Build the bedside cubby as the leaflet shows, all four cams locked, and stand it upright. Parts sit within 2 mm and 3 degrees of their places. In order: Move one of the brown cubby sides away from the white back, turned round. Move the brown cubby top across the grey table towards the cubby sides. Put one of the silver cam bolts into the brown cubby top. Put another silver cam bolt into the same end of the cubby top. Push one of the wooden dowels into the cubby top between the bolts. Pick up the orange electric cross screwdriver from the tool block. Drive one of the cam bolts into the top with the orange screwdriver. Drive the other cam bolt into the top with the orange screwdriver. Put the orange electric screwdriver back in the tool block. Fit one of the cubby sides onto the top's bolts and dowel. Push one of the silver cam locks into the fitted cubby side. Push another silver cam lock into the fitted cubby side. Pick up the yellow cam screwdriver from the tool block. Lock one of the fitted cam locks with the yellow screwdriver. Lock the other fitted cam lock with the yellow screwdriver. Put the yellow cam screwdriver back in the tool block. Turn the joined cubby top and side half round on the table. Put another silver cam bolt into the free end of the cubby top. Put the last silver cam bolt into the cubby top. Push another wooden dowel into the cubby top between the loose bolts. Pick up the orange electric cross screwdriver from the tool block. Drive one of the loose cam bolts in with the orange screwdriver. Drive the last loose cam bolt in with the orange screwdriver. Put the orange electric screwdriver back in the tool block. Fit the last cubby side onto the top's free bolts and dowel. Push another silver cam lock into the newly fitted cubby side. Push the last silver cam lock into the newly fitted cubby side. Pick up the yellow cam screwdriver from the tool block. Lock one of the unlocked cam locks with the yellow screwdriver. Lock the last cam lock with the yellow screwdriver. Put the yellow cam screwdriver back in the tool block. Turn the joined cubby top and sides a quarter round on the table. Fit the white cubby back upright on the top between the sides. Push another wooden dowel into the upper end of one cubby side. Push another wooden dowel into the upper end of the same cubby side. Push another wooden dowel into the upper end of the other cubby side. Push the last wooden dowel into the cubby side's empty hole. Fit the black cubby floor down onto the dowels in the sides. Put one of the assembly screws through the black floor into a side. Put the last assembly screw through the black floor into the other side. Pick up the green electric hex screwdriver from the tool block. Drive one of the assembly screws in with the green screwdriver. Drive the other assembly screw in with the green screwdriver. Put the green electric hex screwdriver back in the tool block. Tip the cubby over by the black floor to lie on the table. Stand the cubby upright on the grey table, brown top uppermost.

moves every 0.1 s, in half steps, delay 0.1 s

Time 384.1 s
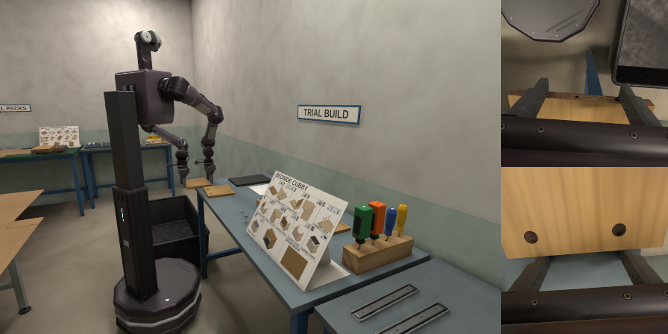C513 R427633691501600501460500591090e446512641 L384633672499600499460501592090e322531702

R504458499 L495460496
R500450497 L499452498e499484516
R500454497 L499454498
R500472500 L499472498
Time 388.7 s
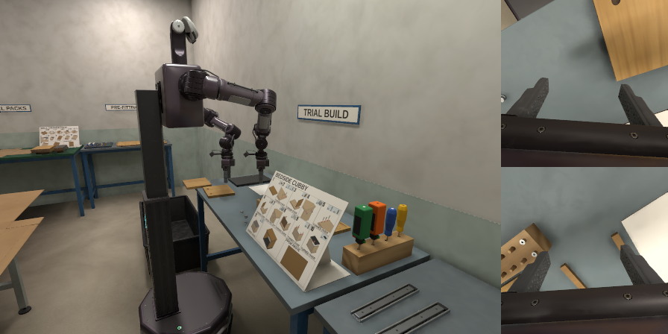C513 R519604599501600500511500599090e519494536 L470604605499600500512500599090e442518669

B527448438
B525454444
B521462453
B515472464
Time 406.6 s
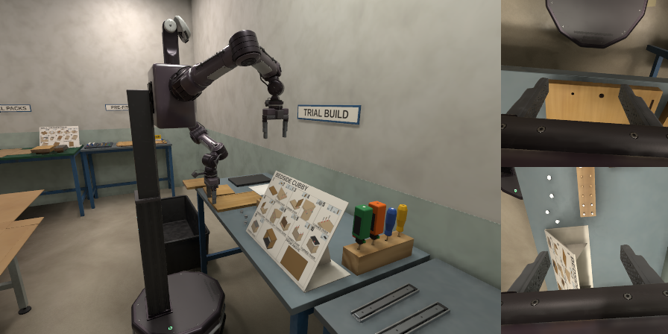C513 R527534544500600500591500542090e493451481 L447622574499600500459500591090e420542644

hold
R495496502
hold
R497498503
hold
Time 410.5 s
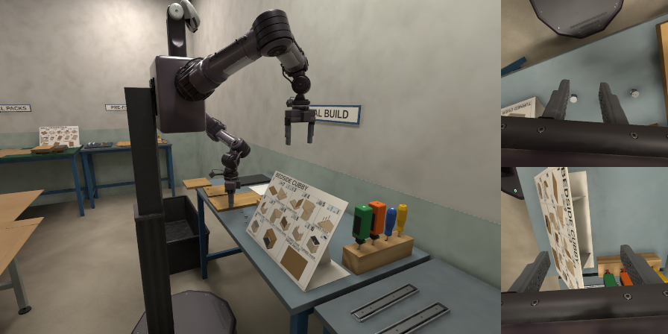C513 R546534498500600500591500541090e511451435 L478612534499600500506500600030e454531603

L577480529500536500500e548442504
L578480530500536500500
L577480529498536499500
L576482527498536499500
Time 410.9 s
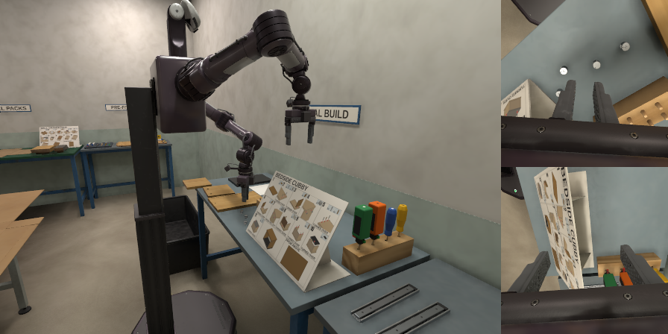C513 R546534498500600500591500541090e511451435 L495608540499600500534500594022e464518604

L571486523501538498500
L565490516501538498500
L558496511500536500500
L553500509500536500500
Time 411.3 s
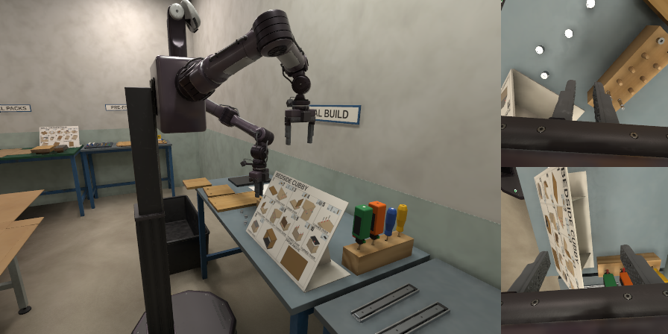C513 R546534498500600500591500541090e511451434 L511605545499600500559500581022e470512601

L546506504499538497500
L540512497499538497500
L532518491500536500500
L527520487500534500500
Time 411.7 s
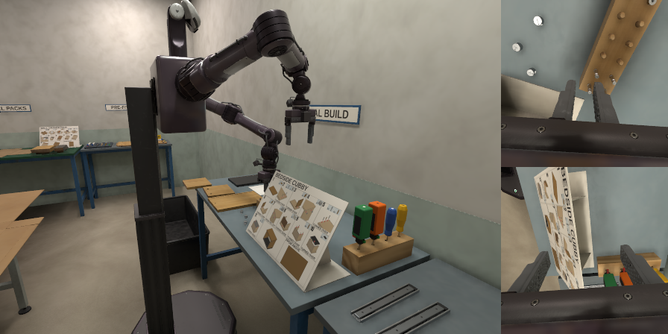C513 R546534498500600500591500541090e511451434 L523607545499600500581501558022e475508591

L520518489501528498500
L510514491501520498500
L502506496500512500500
L498500499498504499500
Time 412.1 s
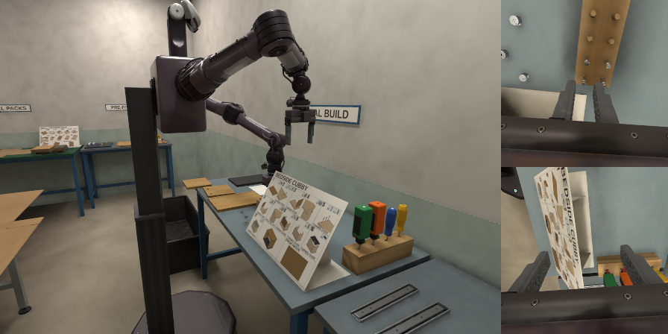C513 R546534498500600500591500541090e511451435 L528611543499600500591501542022e476508583

hold
hold
hold
hold
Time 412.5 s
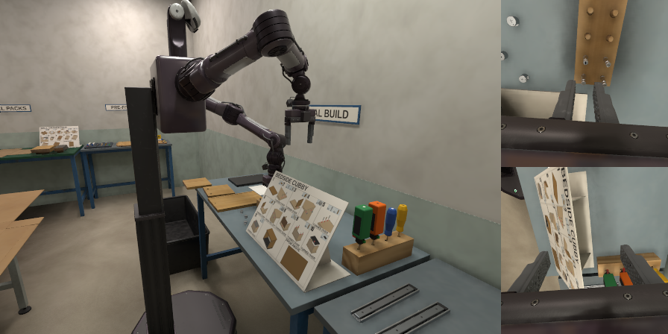C513 R546534498500600500591500541090e511451435 L528611543500600499591501541022e476508584

L494510500501500498500
L494520498503500499500
L494522500
L496520500
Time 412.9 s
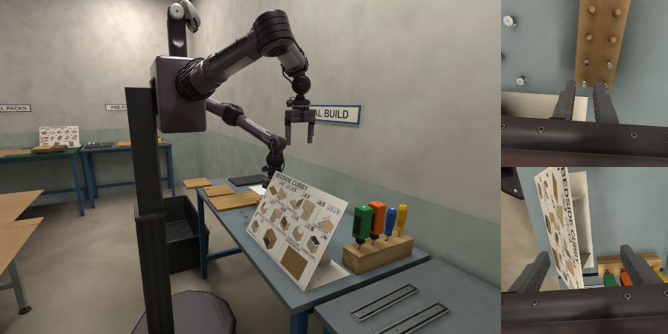C513 R546534498500600500591500541090e511451434 L528614542500600501591500541022e475510582

L497520503
L497518501
hold
L495502502
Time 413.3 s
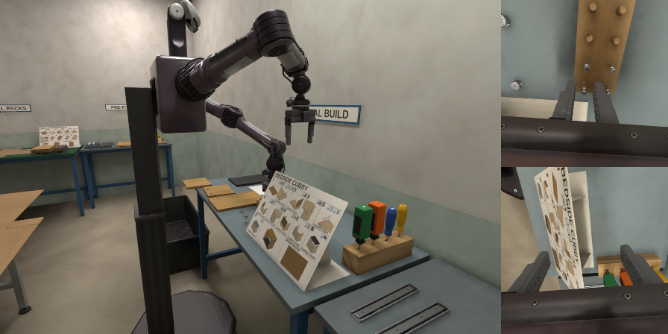C513 R546534498500600500591500541090e511451435 L528619542500600501591500541022e474512578

hold
L495498502500500500478
hold
hold
hold
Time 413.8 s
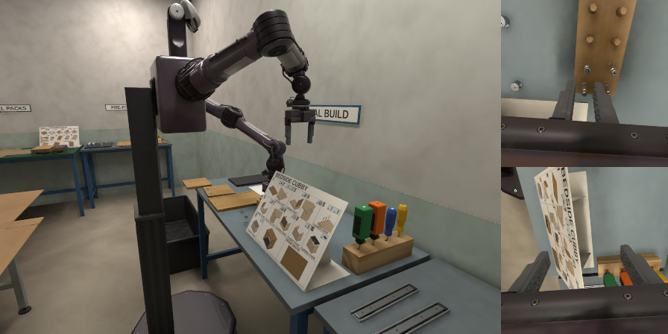C513 R546534498500600500591500541090e511451435 L528619542500600501591500541022e474512578

hold
hold
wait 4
L495498502
L493498501
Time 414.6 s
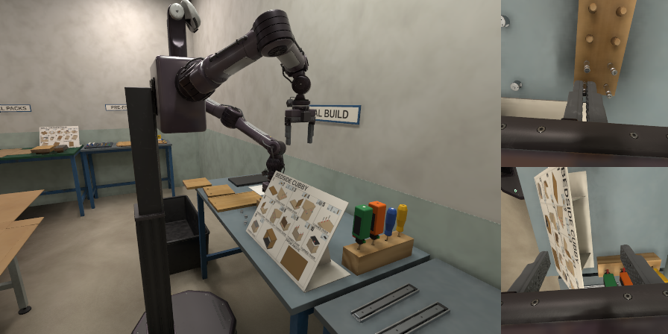C513 R546534498500600500591500541090e511451435 L528619542500600501591500541004e474512578

hold
hold
hold
L495484502
L495468502
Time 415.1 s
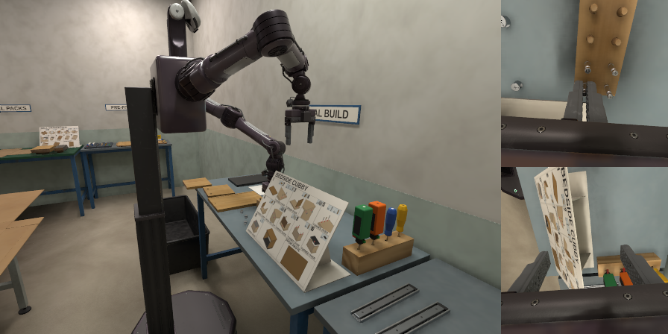C513 R546534498500600500591500541090e511451435 L527619542500600501591500541004e474512578

L491450505e510470532
L482442512
L453458530
L424482549
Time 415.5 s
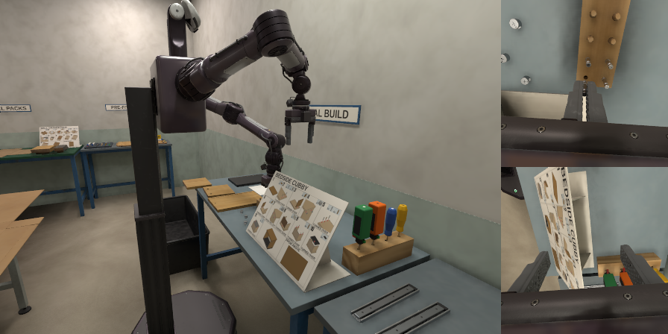C513 R546534498500600500591500541090e511451435 L526610543500600501591499541004e476507587

L409496558
L407498557
L408498555
L409500553e454494576
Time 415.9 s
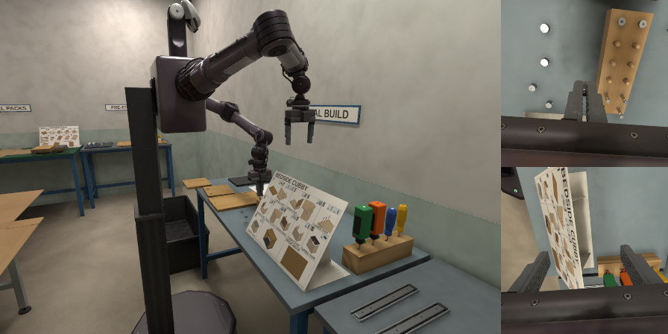C513 R546533499500600500591500541090e511451434 L506607557500600501591499541004e466507614

L411500554e451492573
L410500556e445492570
L410500556e440490566
L409500558e436488562
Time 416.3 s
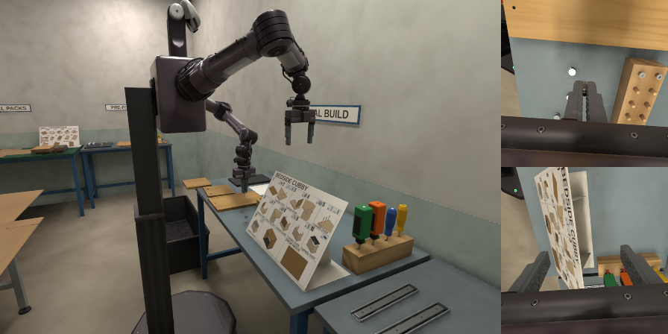C513 R546534498500600500591500541090e511451434 L489607567500600501591500541004e457506626

L410500556e430486560
L410500556e423486555
L412504557e419482551
L413510555e415482545
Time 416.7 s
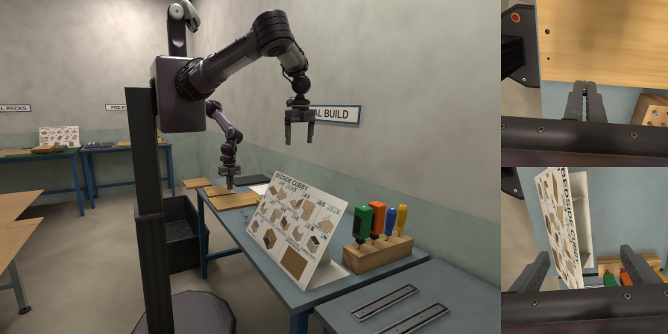C513 R546533498500600500591500541090e511451434 L469607580500600501591500541004e441503639

L413522553498500499500e414482536
L419532551
L438536540
L456538527
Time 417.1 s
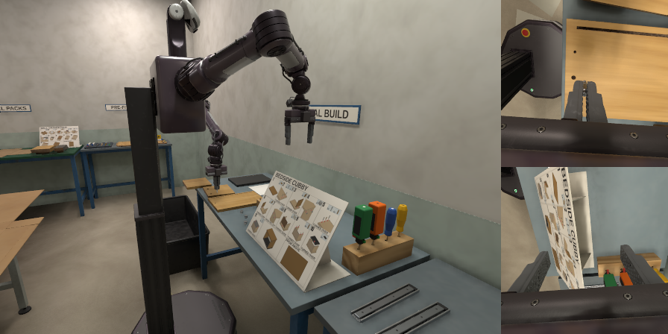C513 R546534498500600500591500541090e511451434 L451612592500600500591500541004e422499648

L478538512
L494532504
L498518499
hold
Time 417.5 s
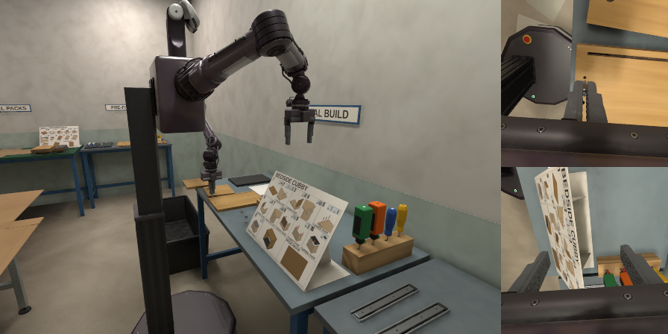C513 R546533499500600500591500541090e511451435 L445620595500600500591500541004e417501648

hold
L498498499
hold
hold
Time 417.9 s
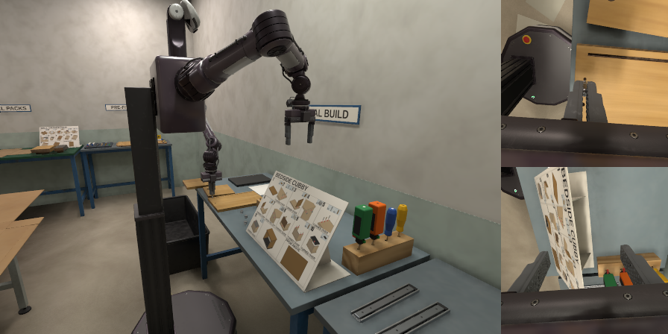C513 R546533498500600500591500541090e511451434 L445621595500600500591500541004e417501648

L501500498
L503500497
hold
hold
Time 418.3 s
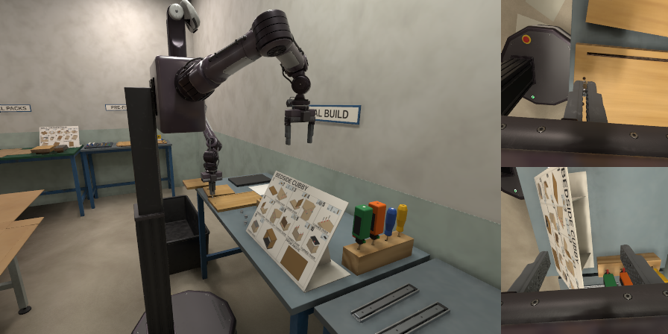C513 R546534498500600500591500541090e511451435 L446621595500600500591500541004e418502648

R496498498 L498504499499500502500
L497510497
L499512497
L500510500
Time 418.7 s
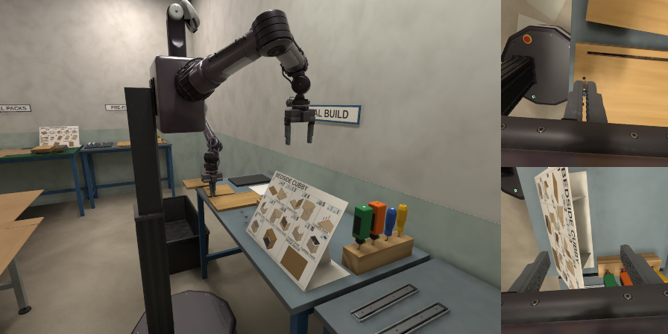C513 R546533498500600500591500541090e511451434 L445622595499600499591501541004e419503647

L498508499
L496508498
L497508501
L497510501502502501500
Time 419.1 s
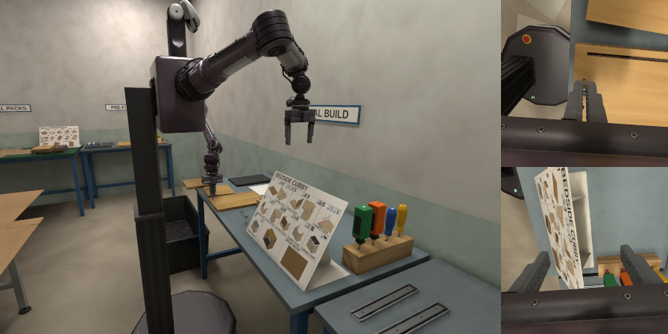C513 R546533498500600500591500541090e511451434 L446624595499600500591501541004e420504647

L497510501502514501500
L497510501500530500500
L497510501498550499500e501504498
L495510502500564500500e494508498
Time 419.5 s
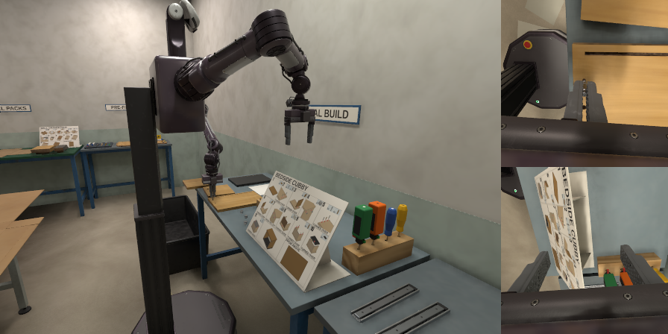C513 R546533498500600500591500541090e511451435 L446624595499600500595501531004e421504646

L495510502500568500500e497508497
L495510502500568500500e507502499
L495510502500556500500e505504498
L495510502500540500500e496508498
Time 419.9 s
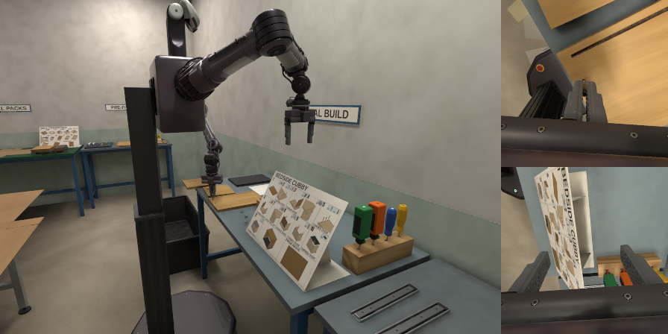C513 R546534498500600500591500541090e511451435 L446624595500600500598500482004e420504646

L495508502500522500500e494508498
hold
hold
hold
